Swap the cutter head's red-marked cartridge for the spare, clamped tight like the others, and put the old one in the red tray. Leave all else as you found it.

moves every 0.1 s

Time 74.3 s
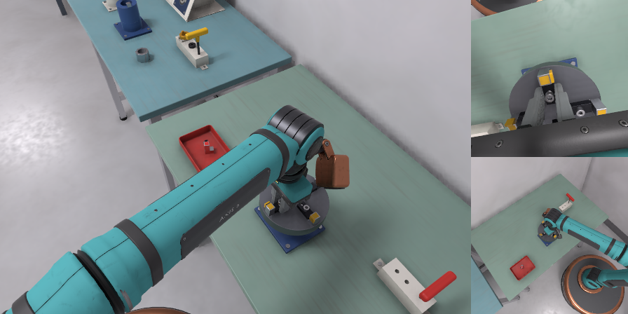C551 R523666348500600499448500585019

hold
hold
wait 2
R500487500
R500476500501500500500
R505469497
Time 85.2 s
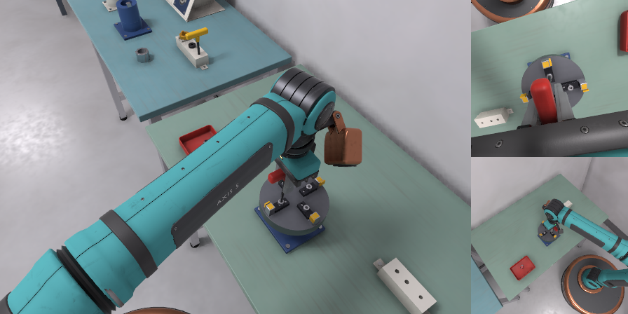C551 R523646348500600501459499591017

R499499500499565500500
R499499500499564500500
R500499499499564500500
R500499499500564500500
R500499499500564500500
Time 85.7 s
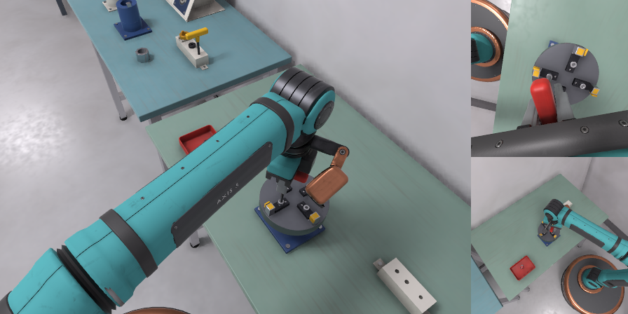C551 R523646348500600500555500583017

R499499499499564500500
R499499499499565500500
R499499499500565500500
R499499499500565500500
R499499499500564501500
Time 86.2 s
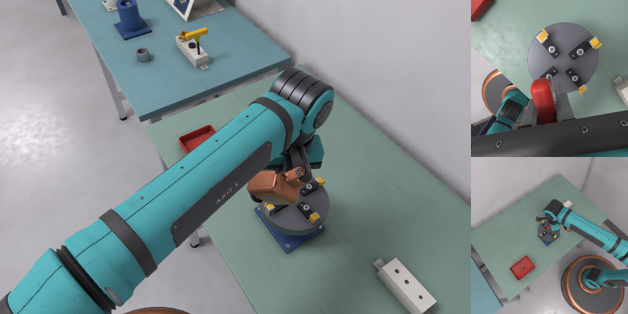C551 R523646348501600500600499498017

R499499499500563501500
R499499499500547501500
hold
hold
hold
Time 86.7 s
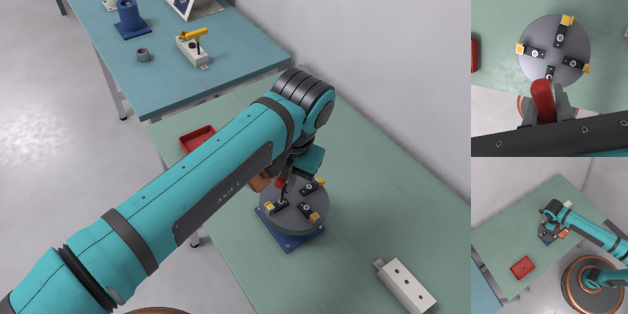C551 R523646348500600500586500449017

R499499499
R499499499500499500500
R499497499500482500500
R499494499500460500500
R499493499500443501500
R499495499500437500500
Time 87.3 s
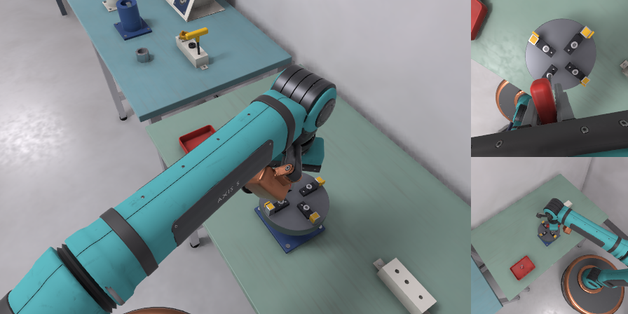C551 R523645348499600500600501496017

R499498499500435500500
R499499499500435500500
R499499499500435500500
R500499500500435500500
R499498499501435499500
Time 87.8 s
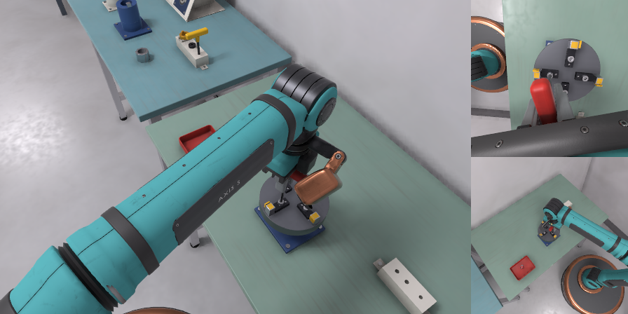C551 R523645348499600499556501583017

R499498499501435500500
R499498499501435500500
R500499499500435500500
R500499499501435499500
R499499499501435500500
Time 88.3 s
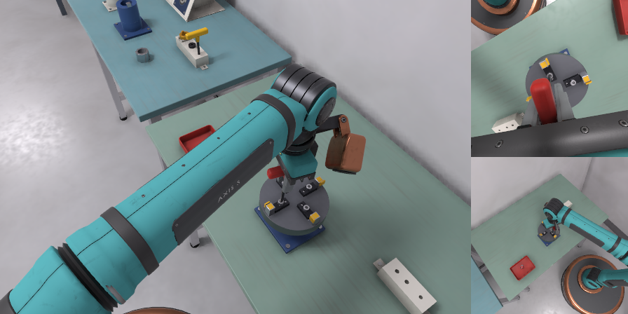C551 R523645348500600500459500591017

R499499499501435500500
R499499499500435500500
R499499499500435500500
R499498499501436500500
R499499499501436500500
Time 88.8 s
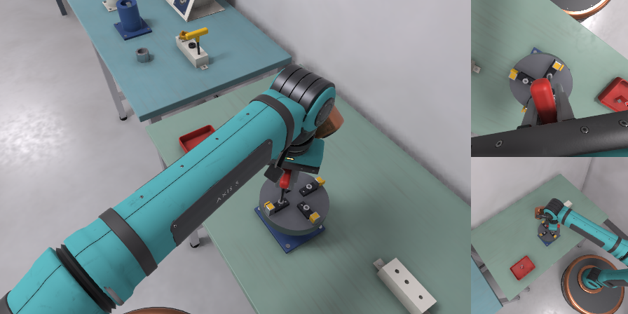C551 R523645348500600500401500514017

R500499499501436500500
R499499499500435500500
R500499499500435501500
R499499499500435501500
R500499500500435500500
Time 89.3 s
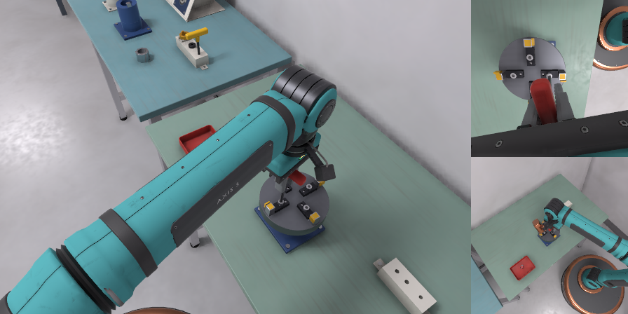C551 R523645348500600500436500423017

R499499500500435500500
R499500499500435500500
R499501499500445500500
R500503499500466500500
R500503499499489500500
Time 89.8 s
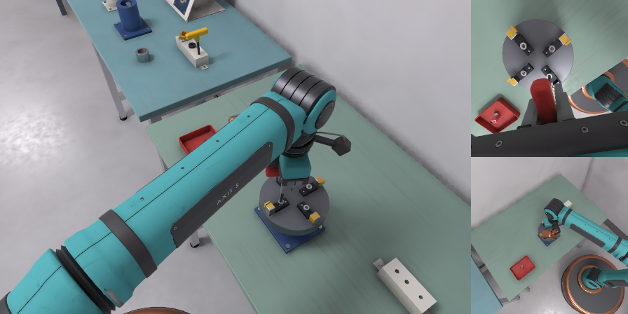C551 R523646348500600500510500401017

R500502499499505500500
R499500499500521500500
R499499499500540500500
R499499499500556500500
R499499499500564500500
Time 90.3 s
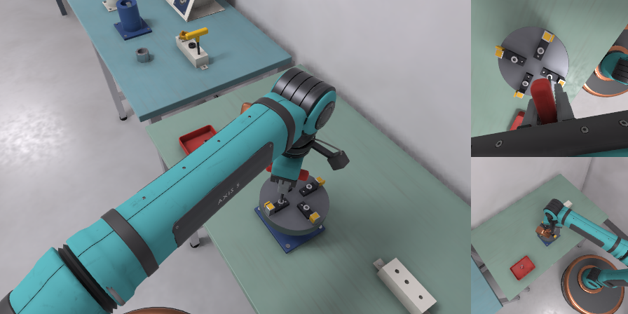C551 R523646348500600500459500409017

R499499499500566500500
R499499499500567500500
R499499499500567500500
R499499499500567500500
R498499499500567499500
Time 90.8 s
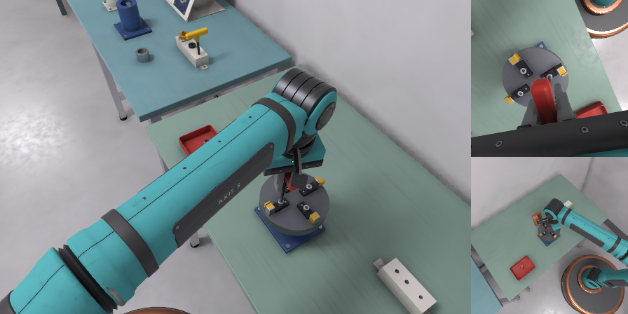C551 R523646348499600500401499489017

R499499499499567499500
R499499499499567500500
R499499499500567500500
R499499499500567500500
R499499499499567499500
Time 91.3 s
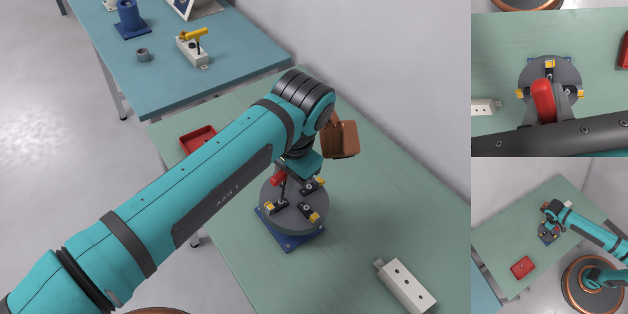C551 R523646348500600501441499581017

R499499500499567500500
R499499500499567500500
R499499499499566500500
R499499499499566500500
R499499499499566500500
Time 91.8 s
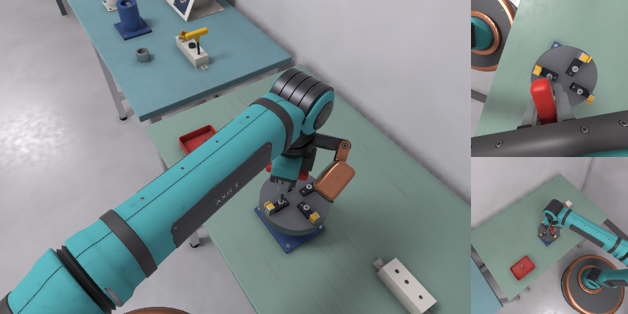C551 R523646348500600500539500592017

R499499499499567500500
R500499499499567501500
R500499499500567501500
R500499499500567501500
R499499499500567500500
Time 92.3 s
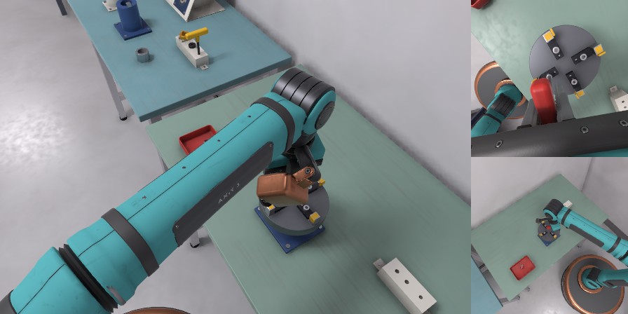C551 R523646348500600500599500512017

R499499499499567500500
R499499499499560500500
R499499499500539500500
hold
hold
